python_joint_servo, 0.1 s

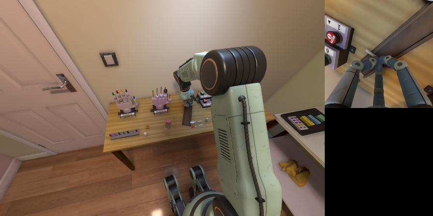R joints 7 29 89 -21 52 -71, 522 -142 718, -6 -31 -95, 20 93 -31, 0, tips 0 -7 147, 7 4 147, -7 4 148. Torso joints 63. Base. Camera 83 187 1301, 61 -19 -77, -30 -95 0
arm.servo_j([0.121, 0.500, 1.555, -0.367, 0.913, -1.240])
arm.gripper.move(0.000)
arm.move_thumb(0.000, -0.007, 0.147)
arm.move_index(0.007, 0.004, 0.147)
arm.move_middle(-0.007, 0.004, 0.148)
torso.move(0.063)
base.move(0.000, 0.000, 0.000)

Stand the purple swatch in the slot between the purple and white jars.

arm.servo_j([0.132, 0.456, 1.567, -0.337, 0.933, -1.249])
arm.move_thumb(0.000, -0.001, 0.145)
arm.move_index(0.001, 0.000, 0.144)
arm.move_middle(0.000, 0.000, 0.144)
